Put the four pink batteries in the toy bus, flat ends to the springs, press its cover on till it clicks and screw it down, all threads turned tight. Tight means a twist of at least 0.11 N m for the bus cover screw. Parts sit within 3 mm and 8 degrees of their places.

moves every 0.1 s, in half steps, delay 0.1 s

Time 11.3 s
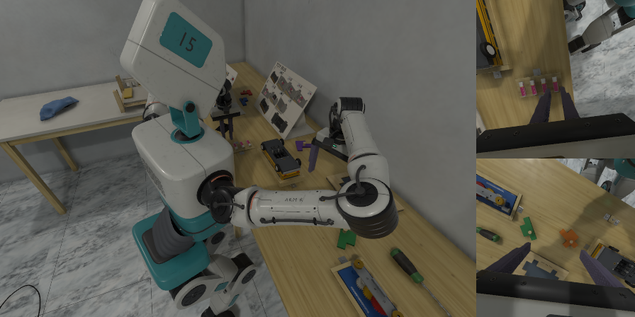C540 R568646389500600500439500579128e553586316 L479670489500600500405500469025e408591514

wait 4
L500508498
L501518494500498502500
L501534492
L503548492
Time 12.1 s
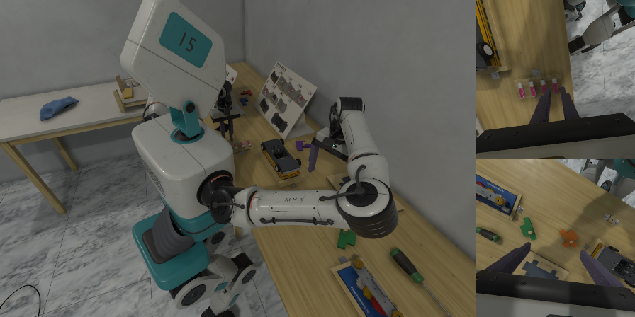C540 R568646389500600500439500579128e553586316 L479673488500600500405500468025e409591514

L502552496
L500546498
L500530498e503526510
L500512500e497524508
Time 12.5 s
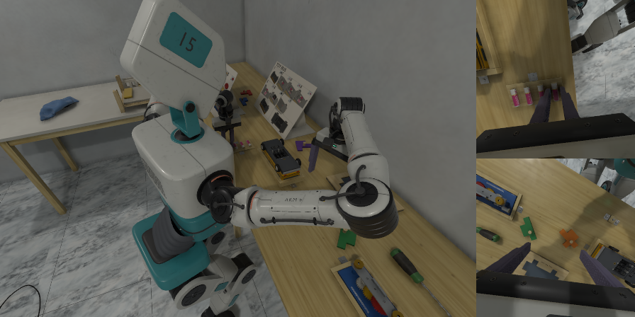C540 R568646389500600500439500579128e553586316 L479683487499600500405499468025e413595516

L500504502e498508502
hold
hold
hold
L500500500500500500476
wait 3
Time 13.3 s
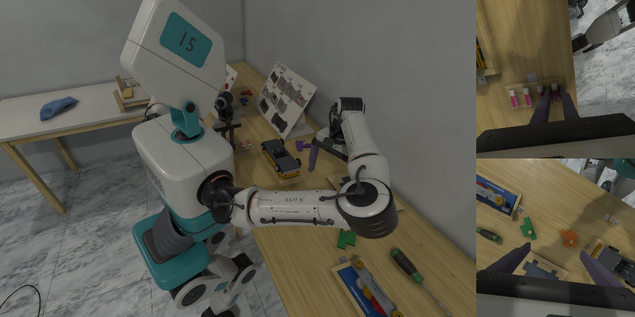C540 R568646389500600500439500579128e553586316 L479684487500600500405500468025e413597516

hold
hold
hold
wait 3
L500486500
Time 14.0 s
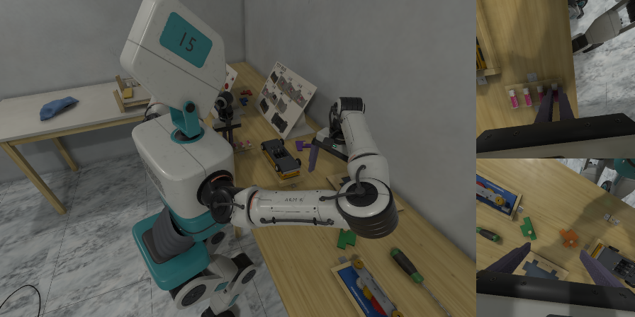C540 R568646389500600500439500579128e553586316 L479684487500600500405500468013e413597516

L502470498
L507442495
L519418492
L548404478
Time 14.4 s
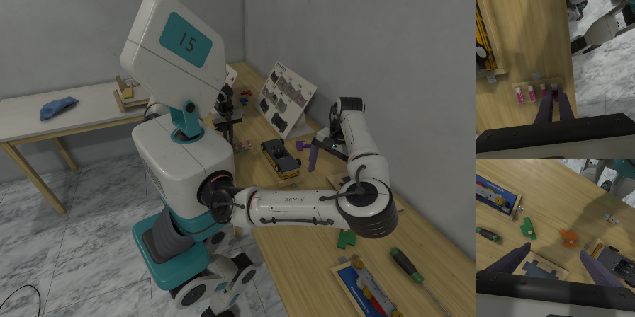C540 R568646389500600500439500579128e553586316 L480675487500600500405500468013e412595516

L576402465e573436471
L596406457
L603416452
L607444449
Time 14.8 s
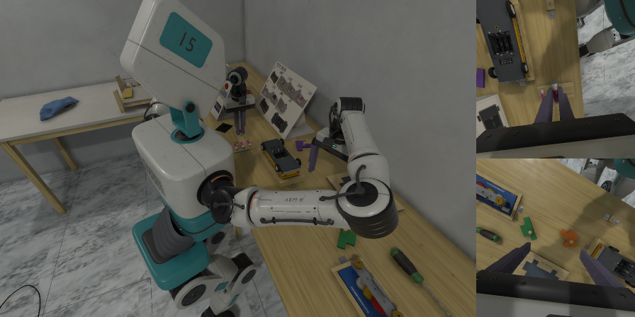C540 R568646389500600500439500579128e553586316 L498654479499600500405499468013e426583510

L609476451
L607504451e599496450
L607524451500500496500e597508447
L605544454e595524447
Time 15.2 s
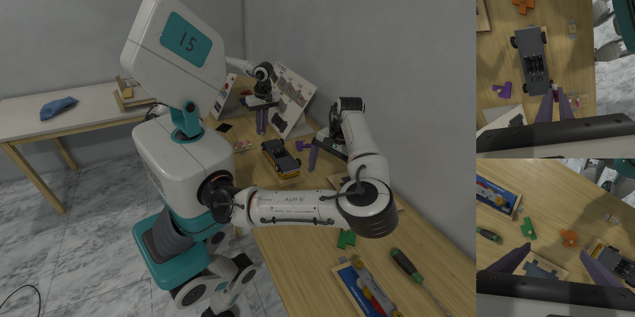C540 R568646389500600500439500579128e553586316 L521650467499600500405499468013e450579499

L598558459
L581556467
L560546475
R500500500 L537528488
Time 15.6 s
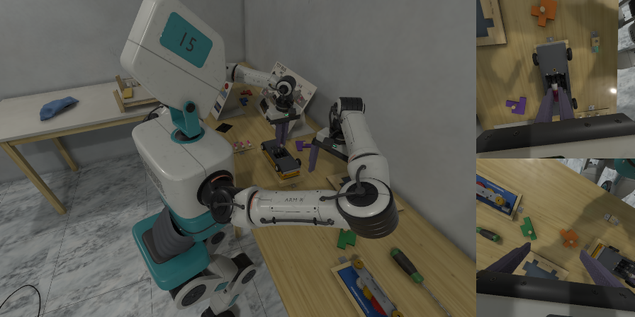C540 R568646389500600500439500579128e553586316 L540660458499600500405499468013e469586487

L518516496
hold
hold
L500500502
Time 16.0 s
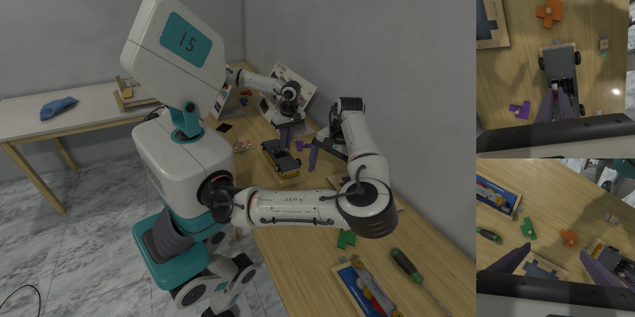C540 R568646389500600500439500579128e553586316 L544663457500600500405500468013e474589484

hold
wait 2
L500504500500500498500
L502510500501500494500
L502518502505500487500
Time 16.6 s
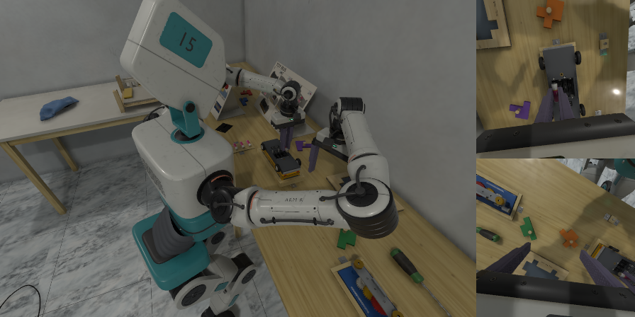C540 R568646389500600500439500579128e553586316 L544663457501600500405501468013e473589484

L502524502506500481510
L502520500504500485506
L502512500503500492500
L500504500502500496500
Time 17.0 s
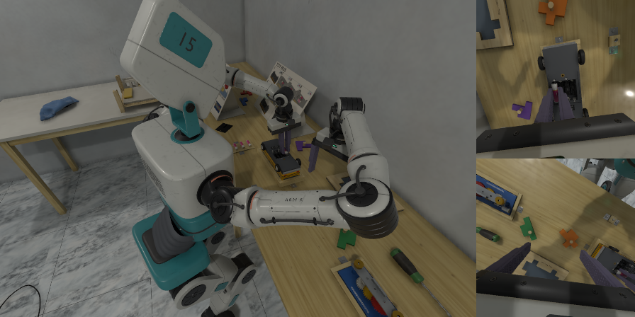C540 R568646389500600500439500579128e553586316 L544668457511599503406512468013e470588487

hold
hold
hold
hold
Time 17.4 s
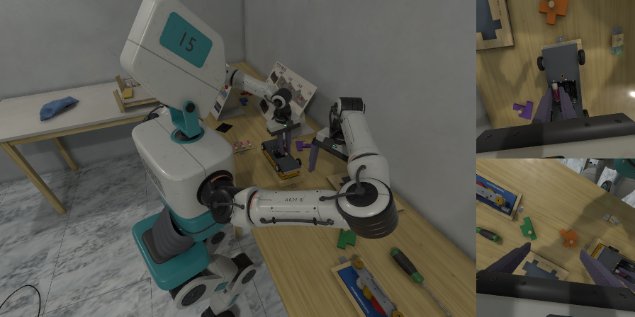C540 R568646389500600500439500579128e553586316 L544668457513599504406514468019e469587488

hold
L500496500
L502490498500500502481
L503486492499500508500
L502488484495500513500
L500494482496500515500
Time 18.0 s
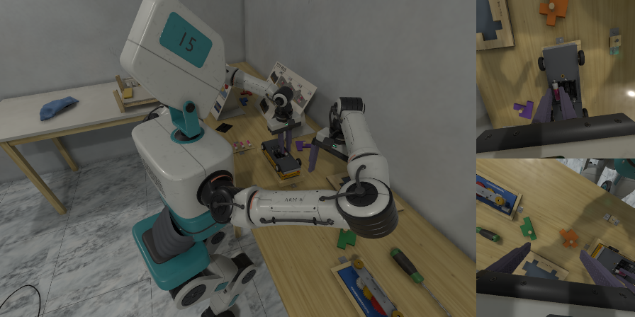C540 R568646389500600500439500579128e553586316 L544667457510599504406511468018e471587486

L500500484496500515500
L501502488497500510500
L502502496498500504500
L498504502
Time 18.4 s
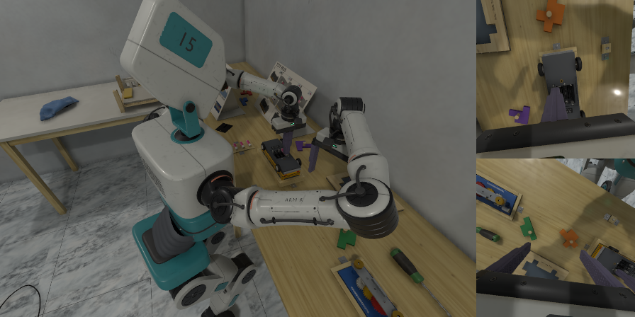C540 R568646389500600500439500579128e553586316 L545666453500600500405500468000e475590482

L499510506
L497514508
L497516510
L495518509
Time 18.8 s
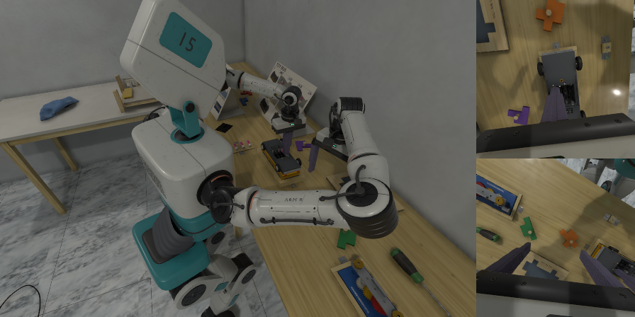C540 R568646389500600500439500579128e553586316 L544667454501600500405501468000e475590483

L495520511
hold
hold
hold
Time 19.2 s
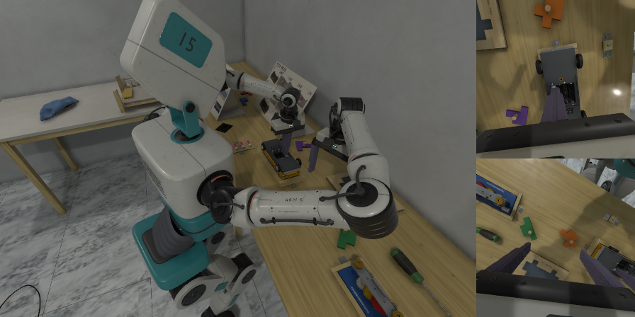C540 R568646389500600500439500579128e553587316 L544669455500600500405500468000e475591484

L500492502
L498474502
L493444505e487470495
L481428512500500500525e476460503
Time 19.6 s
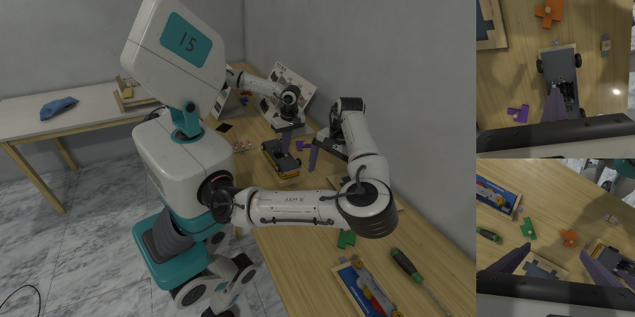C540 R568646389500600500439500579128e553587316 L543665455500600500405500468000e474590484

L459442527e457464527
L435468544e437472550
L416488556e423480561
L408498559e413488564
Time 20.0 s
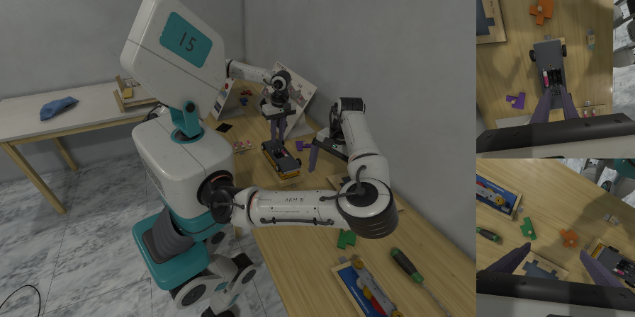C540 R568646389500600500439500579128e553586316 L533654463501600500405501468025e465582489

L406502561e410496561
L407508563e408502555
L405526563
L404548561
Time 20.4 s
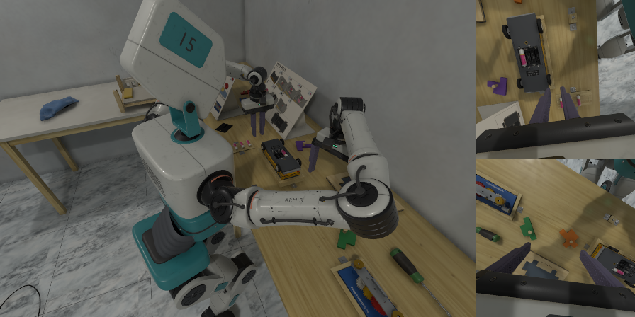C540 R568646389500600500439500579128e553587316 L512656476501600500405501468025e445581503

L408566559500502502500
L416574556
L431566546e434534524
L448550534
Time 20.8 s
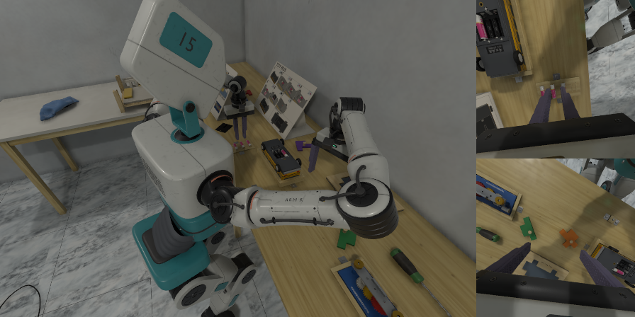C540 R568646389500600500439500579128e553587316 L493670489501600500405501469025e424590513

L468530520
L485516510
hold
hold
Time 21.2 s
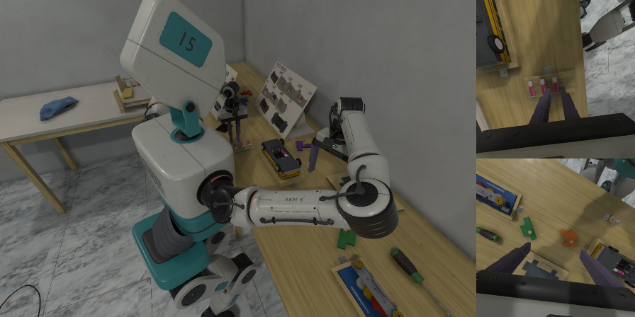C540 R568646389500600500439500579128e553586316 L487676493501600500405501469025e416594515

L500500500
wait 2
L502506496
L501516492500498500500
L501530488
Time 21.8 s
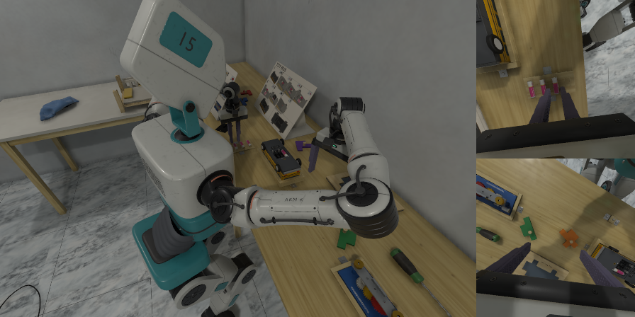C540 R568646389500600500439500579128e553586316 L487677492500600500405500469025e417594515

L503538488498498500500
L503532492
L502520498
L500508500
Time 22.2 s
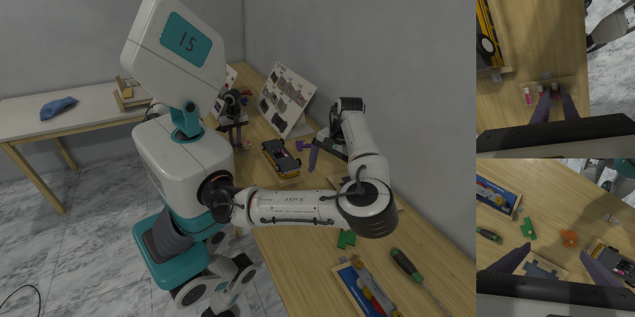C540 R568646389500600500439500579128e553586316 L488684490500600499405500467025e420596516

hold
hold
L500500500500500500475
hold
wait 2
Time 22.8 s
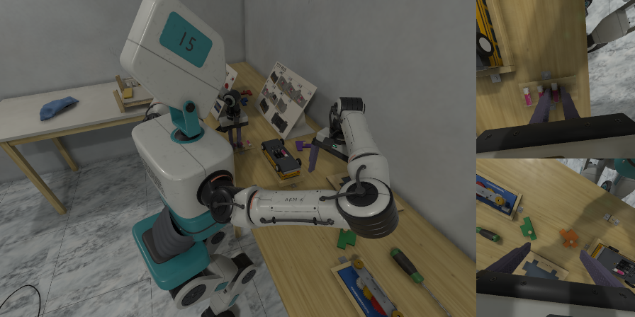C540 R568646389500600500439500579128e553586316 L488684490500600500405500467025e420597516

hold
hold
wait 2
L500486500
L502470498500498500500
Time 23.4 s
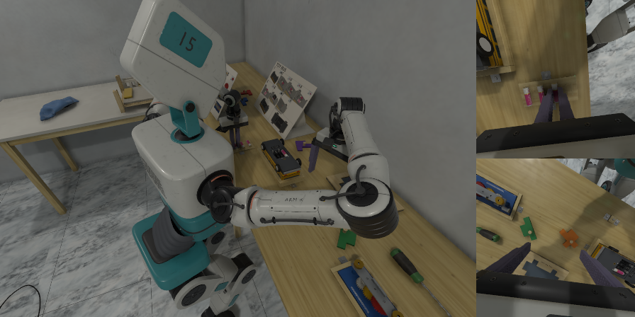C540 R568646389500600500439500579128e553586316 L488684490500600500405500467013e420597516

L506442495500484500500e499470488
L513416492500464502500
L528404483500436502500
L545402471500414500500
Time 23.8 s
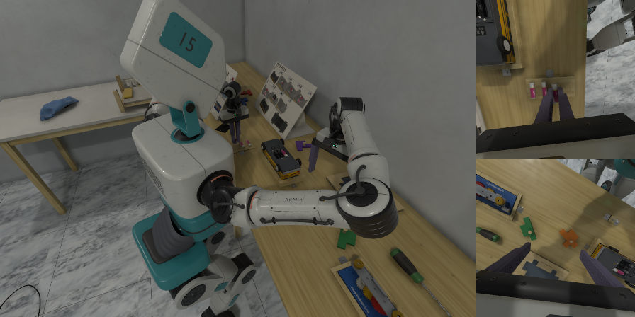C540 R568646389500600500439500579128e553586316 L489672489500600500411500455013e419591514

L556406463500404500500e552432458
L562416461500400500500e559432449
L564446460500400500500e561446449
L564476460500400500500e561460451
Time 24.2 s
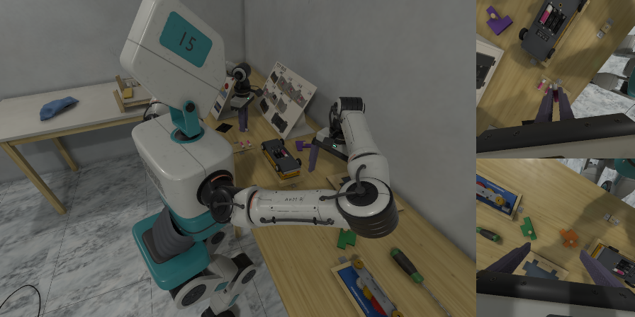C540 R568646389500600500439500579128e553586316 L501652482500600500461500408013e430577505

L564492460500400500500e561466449
L564498460502400498500
L564500460502400498500
L564504460500402498500
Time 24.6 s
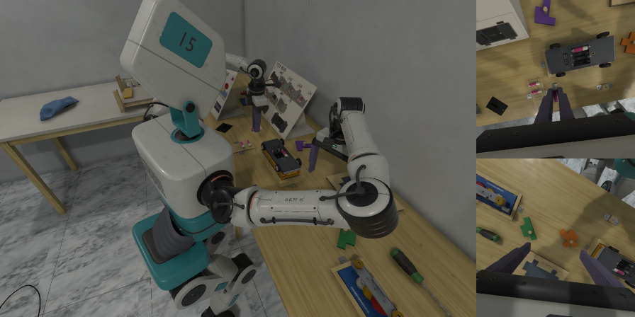C540 R568646389500600500439500579128e553586316 L516649472499600500544501410013e447568491

L564516460500402498500
L564530460502400500500
L562544463502400500500e565514450
L558554465500402498500e561530467
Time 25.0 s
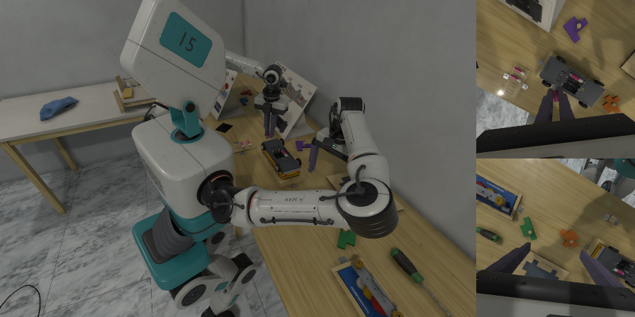C540 R568646389500600500439500579128e553586316 L529652464499600500590501456013e458568481

L547550472500412498500e548532478
L534538478500426498500e534526484
L520522486502450498500e519518494
L509510495500474500500e510512501
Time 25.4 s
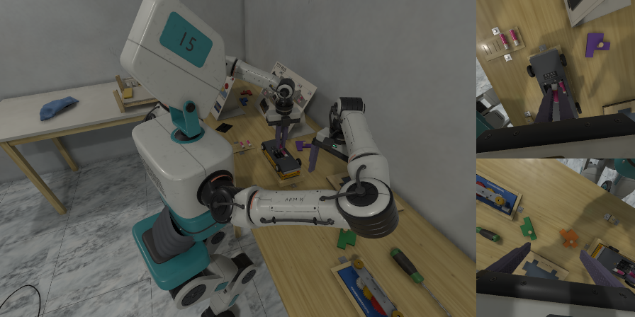C540 R568646389500600500439500579128e553586316 L539662458499600500598501521013e469574475

L504502500500490500500e502506504
Le500502502
hold
hold
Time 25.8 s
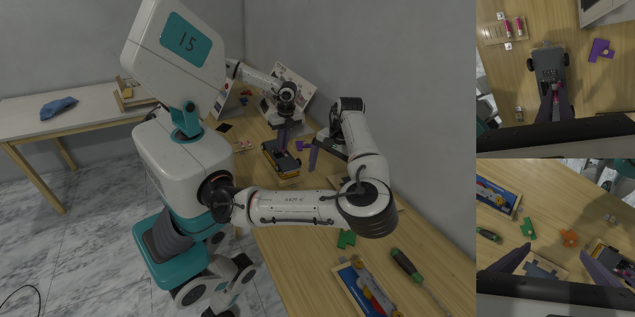C540 R568646389500600500439500579128e553586316 L540664457500600501595500533013e471576475

hold
L500504500
L500510500
L498518500
L498524500498500498510
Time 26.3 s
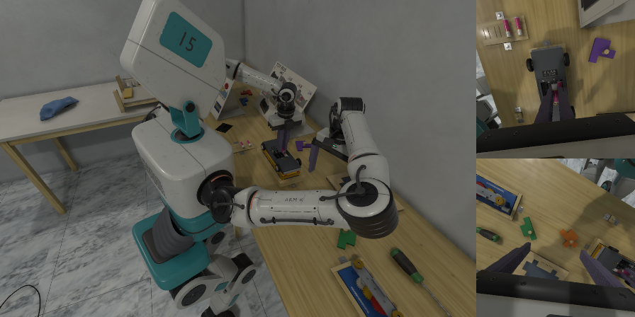C540 R568646389500600500439500579128e553586316 L540665457499600501595500532013e471576475

L500520500498500498506
L500512502
L500506500
hold
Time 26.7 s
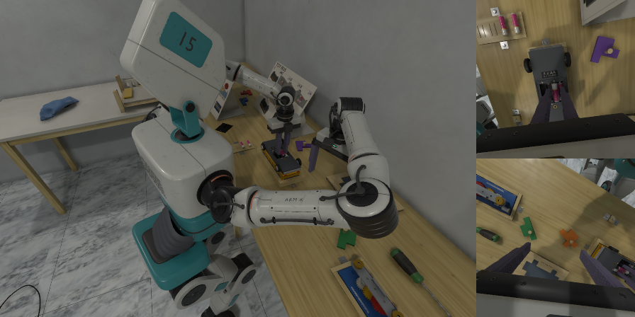C540 R568646389500600500439500579128e553586316 L540669457500600500595500532023e471577476

hold
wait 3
L500494500
L500488502500500500481
L497484508
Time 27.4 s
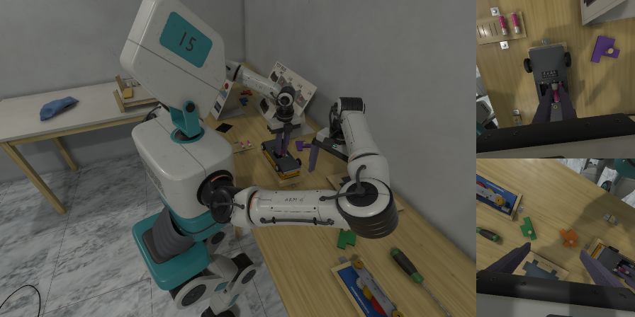C540 R568646389500600500439500579128e553586316 L540668457500600500595500532019e471577476

L496486515
L494492517
L496498517
L497500512
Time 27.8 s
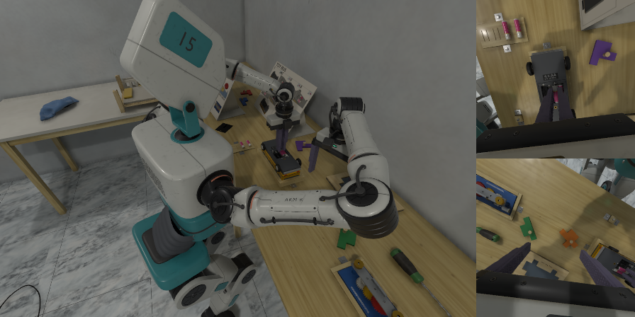C540 R568646389500600500439500579128e553586316 L539666459500600499595500532000e469576478

L498502504
L500506498
L503510494
L503514492
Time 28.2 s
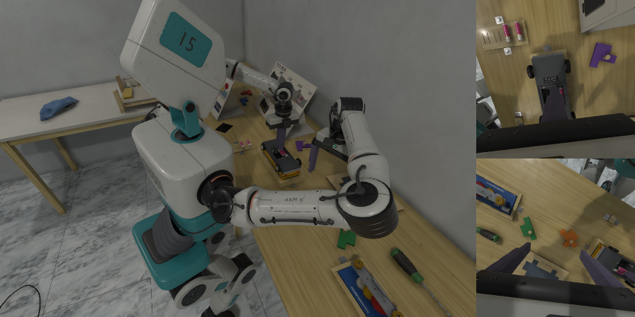C540 R568646389500600500439500579128e553586316 L539666461500600500595500532000e469576478

L503516490
L503512492
L504506496
hold
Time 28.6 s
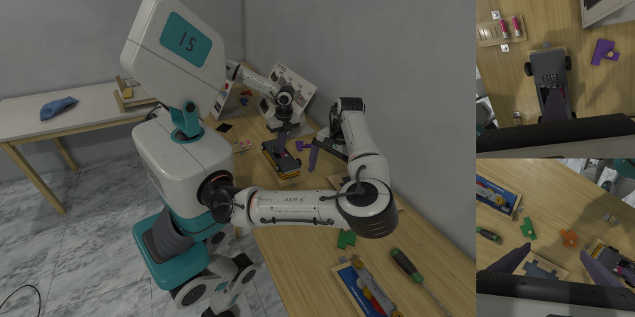C540 R568646389500600500439500579128e553586316 L540669459500600500595500532000e471578477

hold
hold
L500490498
L498474500
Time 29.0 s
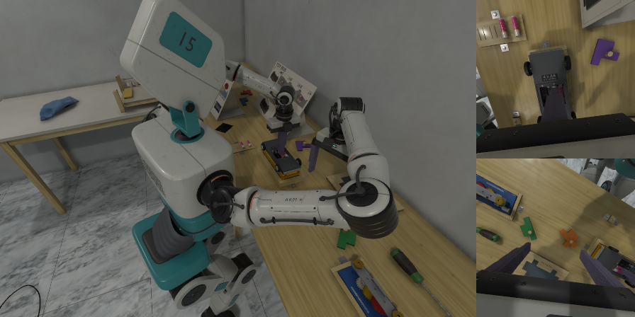C540 R568646389500600500439500579128e553586316 L540669459500600500595500532000e471578477

L493446505
L483428512500500500525
L461440529
L439468545
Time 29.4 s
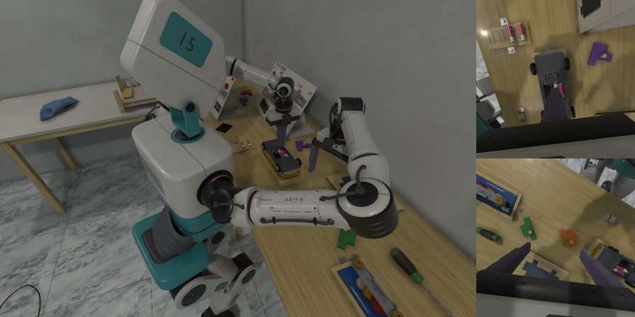C540 R568646389500600500439500579128e553586316 L538659460500600500595500532000e467573478

L424490559
L417504564e423494563
L415526564500502502500e423510567
L415548564e426530573
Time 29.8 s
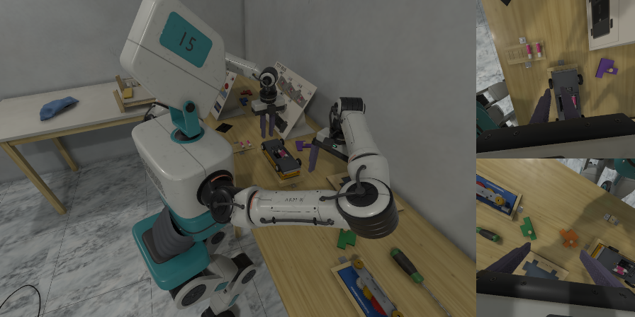C540 R568646389500600500439500579128e553586316 L522655472501600500595499532025e451569489

L417566562e429552579
L422574559e432566574
L437566548e444562557
L454550534e456550541
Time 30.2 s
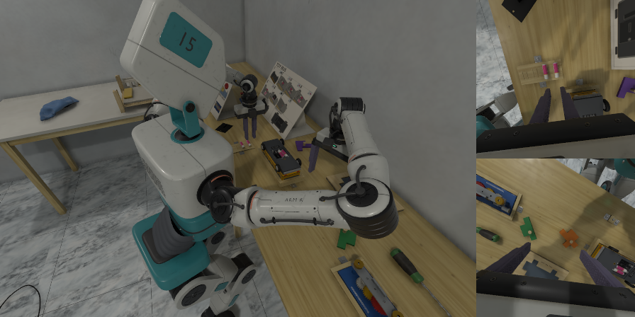C540 R568646389500600500439500579128e553587316 L502670487500600499595500531025e432582508

L472530521e475534525
L485514512e487520514
L494504503e495512507
Le500502500
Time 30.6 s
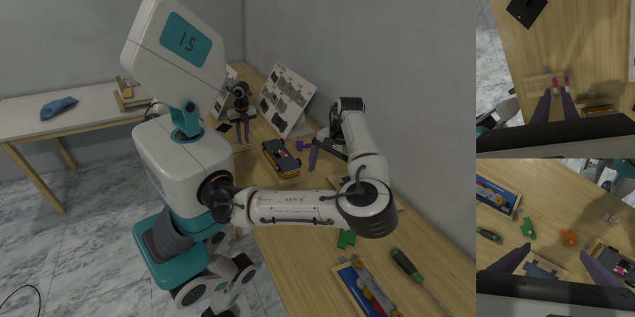C540 R568646389500600500439500579128e553586316 L497676491500600500595500531025e428587512

hold
hold
hold
L498508504
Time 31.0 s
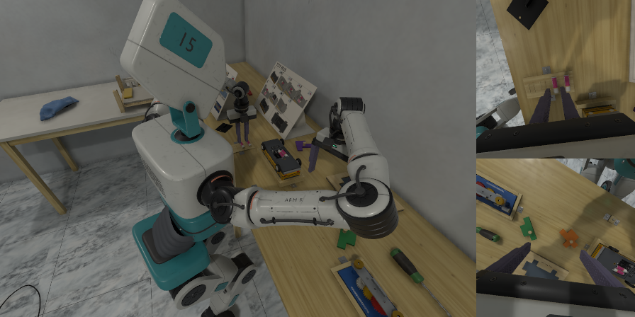C540 R568646389500600500439500579128e553587316 L497676491500600500595500531025e428588512

L499516508
L497530510
L495540511
L497534506500498498500
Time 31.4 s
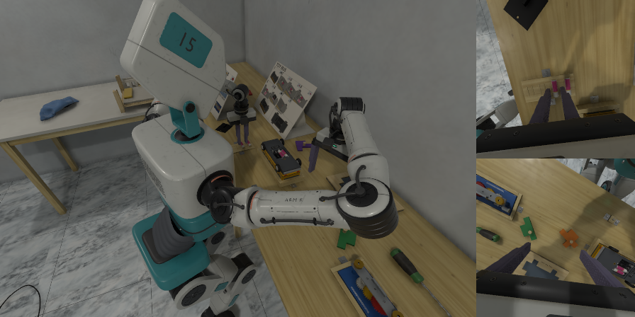C540 R568646389500600500439500579128e553587316 L496680492500600500595500531025e428589512

L500520502
L500508500
hold
L500500500
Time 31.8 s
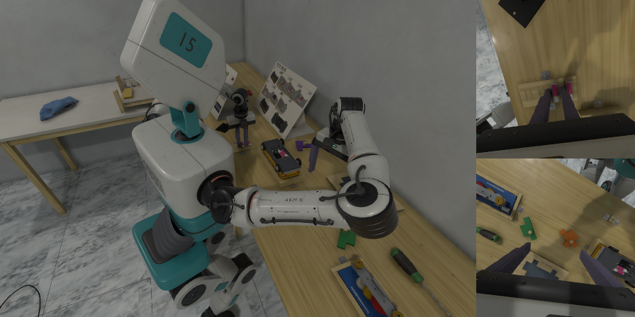C540 R568646389500600500439500579128e553587316 L496684493501600500595500532025e428592513

hold
hold
L500500500500500500475
L500498500
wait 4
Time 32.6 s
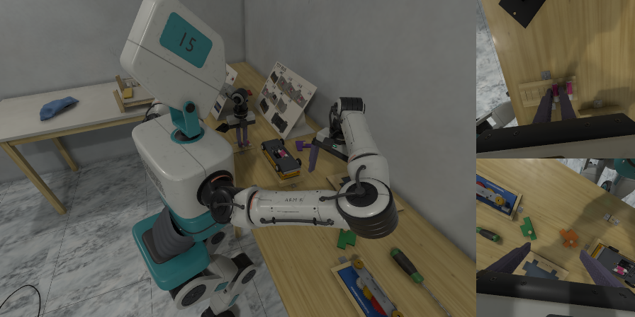C540 R568646389500600500439500579128e553587316 L496684493501600500595500532014e428591513

hold
hold
L500488500
L502470500
L507442493
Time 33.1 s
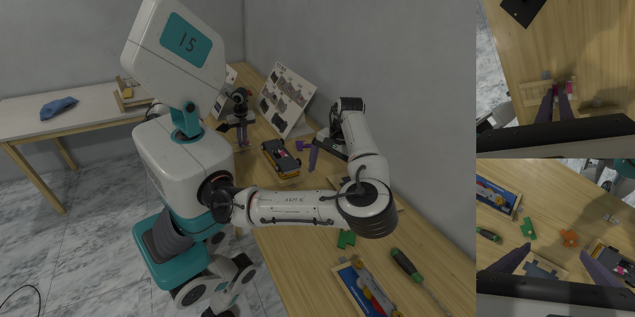C540 R568646389500600500439500579128e553587316 L496682493501600500595499532013e428591513

L514418484500500502500
L536404464
L558406445e558448459
L575426431
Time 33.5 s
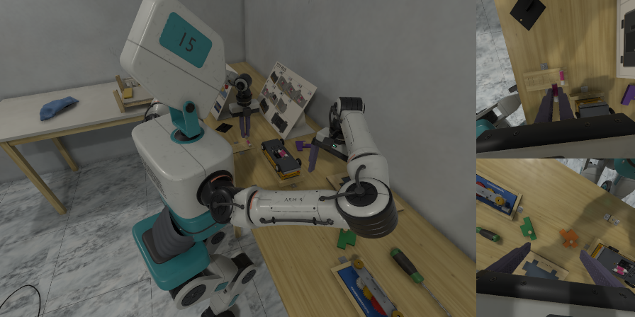C540 R568646389500600500439500579128e553587316 L502664487500600500595500532013e429585510

L582450424
L582480422
L582502424
L578520427
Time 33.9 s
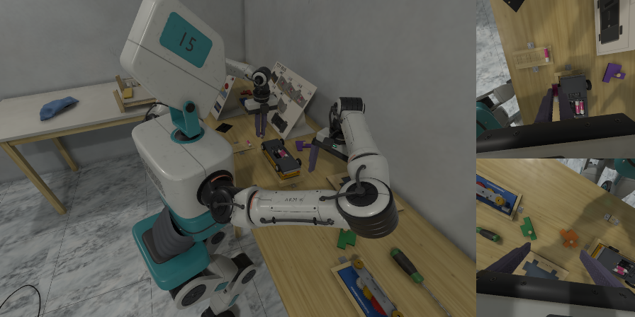C540 R568646389500600500439500579128e553586316 L520655471499600500595501532013e448578499

L575532431
L562534445
L546530459
L528520477
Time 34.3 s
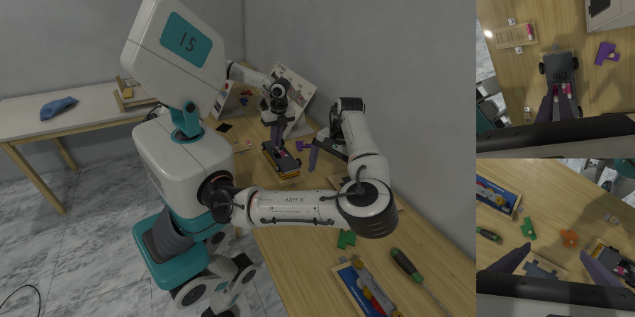C540 R568646389500600500439500579128e553586316 L534661457499600500595501532013e466581488

L513512490
L504506498500500500500
hold
hold
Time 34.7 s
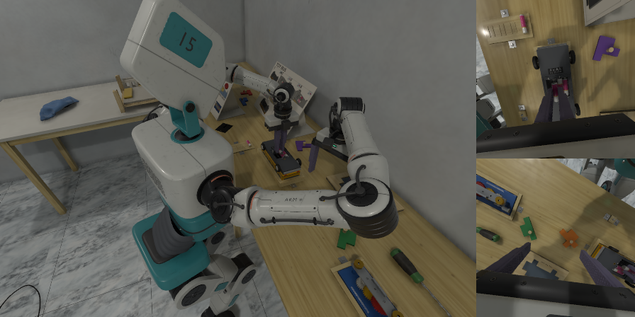C540 R568646389500600500439500579128e553586316 L537664455500600500595500532013e469583485

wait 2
L502502500
L502508500
L500516500
L500522500500500498510
L500520500500500498506
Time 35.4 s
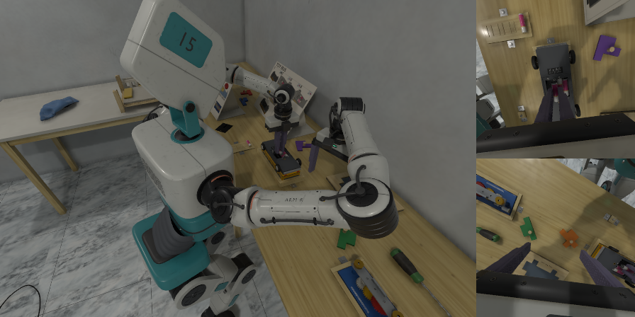C540 R568646389500600500439500579128e553586316 L537666455500600500595500532013e470584485

L500512500
hold
hold
hold
